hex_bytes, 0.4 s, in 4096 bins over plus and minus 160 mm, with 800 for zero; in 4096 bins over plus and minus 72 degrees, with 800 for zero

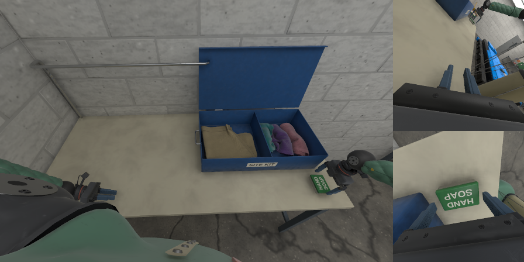R 648 809 361, -18 98 0, -1 0 -100, 110. L -404 810 292, 94 33 4, 20 -47 -86, 26. Base. Head 20 49. Camera 861, 0 76 66, 100 0 0

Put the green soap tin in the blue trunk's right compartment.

7FF804934800800800009800800800800800800C3D800800800800800
